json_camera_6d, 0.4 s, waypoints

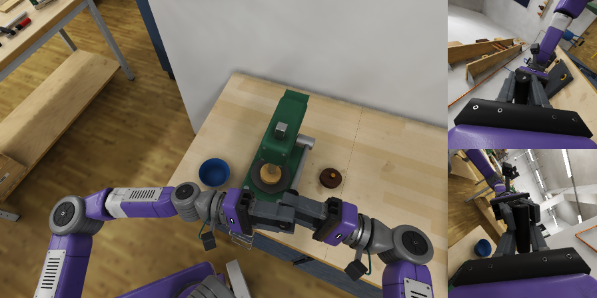R 127 116 493, -93 -31 18, 8 -68 -73, 31. L 124 138 463, 91 7 -40, 21 75 62, 30. Camera 855, -8 -48 -88
{"right": {"position": [0.127, 0.116, 0.493], "rotation": [-0.351, 0.667, -0.657, 0.080, -0.678, -0.731], "gripper": 0.031}, "left": {"position": [0.124, 0.138, 0.463], "rotation": [-0.345, 0.655, -0.673, 0.214, 0.753, 0.623], "gripper": 0.030}}

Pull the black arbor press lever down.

{"right": {"position": [0.123, 0.144, 0.515], "rotation": [-0.351, 0.749, -0.562, -0.005, -0.602, -0.799], "gripper": 0.001}, "left": {"position": [0.124, 0.171, 0.492], "rotation": [-0.351, 0.735, -0.579, 0.244, 0.670, 0.701], "gripper": 0.000}}
